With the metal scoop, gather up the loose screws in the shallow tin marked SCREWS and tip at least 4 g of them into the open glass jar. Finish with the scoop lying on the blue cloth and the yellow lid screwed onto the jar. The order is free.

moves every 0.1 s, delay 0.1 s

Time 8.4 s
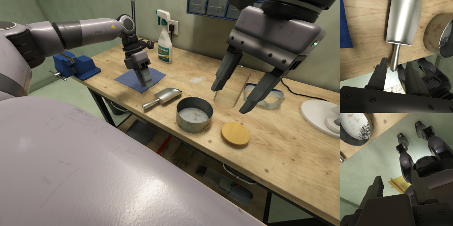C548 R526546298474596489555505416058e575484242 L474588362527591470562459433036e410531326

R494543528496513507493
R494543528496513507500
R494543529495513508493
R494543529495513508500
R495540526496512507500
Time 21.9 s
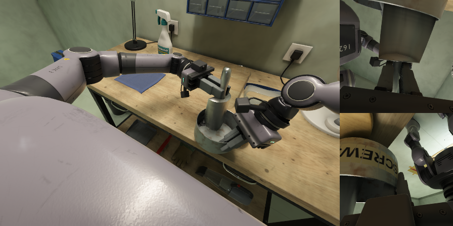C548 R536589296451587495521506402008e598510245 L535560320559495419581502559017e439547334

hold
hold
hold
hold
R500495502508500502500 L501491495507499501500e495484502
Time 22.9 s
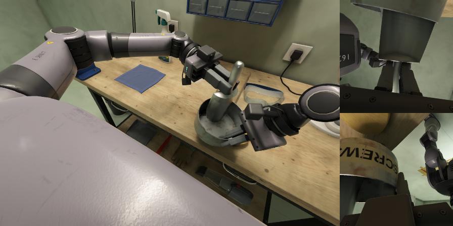C548 R535585299446583517520532407008e603508238 L536551314559519421581491558017e436536334

R499493505511500502500e504497493 L501490493510500502500
R499494505509500502500 L501492495509500502500
R499494505509500502500 L501493495508500502500
R500495504509500502500 L501494495508500502500
R500495504509500501500 L501494495508500501500
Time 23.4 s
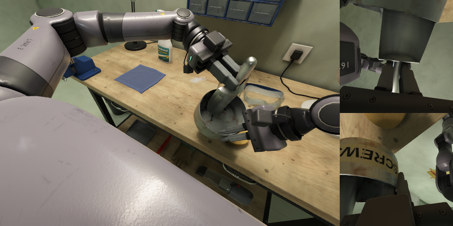C548 R534582301443576531518548414008e606508235 L537547311558535426581485556017e435527334

R500495505509500501500 L501494495508500501500
R499495506510499502500 L501494494510500502500
R499495507511499502500 L501494493511500502500
R498495507512500502500 L501494493512500503500
R498494509514500503500 L501494493513500503500
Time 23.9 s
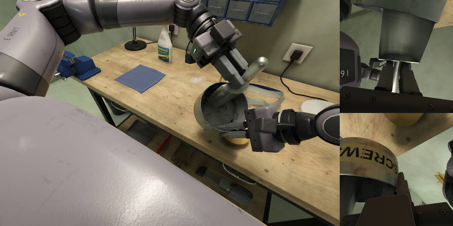C548 R534580305440568543517563424008e608509233 L538543308556549433582478553017e435519333

R498494510515500503500 L501494492514500503500
R498494512516500503500 L502496492516500503500
R497494514517500503500 L501498492517500503500
R497495515518500504500 L501500493518500503500
R497496516519500504500 L501502494518500503500
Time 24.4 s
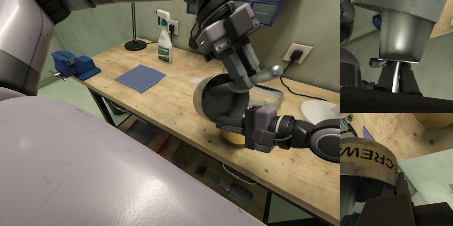C548 R532577310437552558513581442008e609511233 L538541304553567448583470546017e437508330

R497497517519500504500 L502504495518500504500
R496498518519500503500e503530507 L501506497518500504500
R496498519519500503500e502534507 L501508498519500503500
R497499519519500503500e500534507 L500511499519500503500
R496500519518500503500e496533510 L500512500518500503500
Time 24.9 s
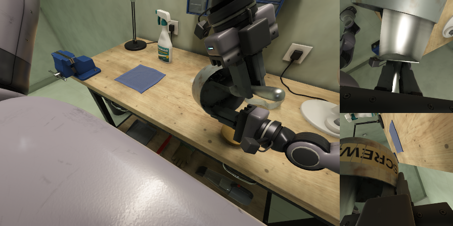C548 R530575321434521572505597477008e610524237 L539545302547585477586462534017e441495324

R496501518516500503500e493527512 L500512502517500503500
R496502516514500503500 L500512503515500503500e510484487
R497503512511500502500 L499510503511500502500e508488489
R498500509508500502500 L500505503508501501500
R498502504504500501500 L499504499505501501500
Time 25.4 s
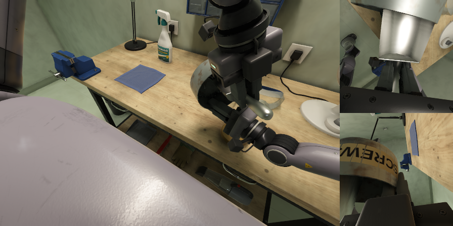C548 R529575329434498575500600502008e606537242 L539551303542591499588460524017e446486318

L501501496503500500500
R499502500 L501499494
R499501501 L501499493
L500499493
R499500501 L500499494
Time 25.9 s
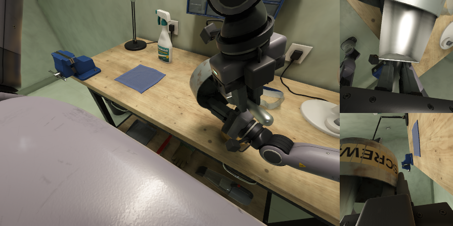C548 R528575330434496575499600504008e605540243 L539552301541591502589459523017e448484316

L500499496
R499500500
hold
hold
hold
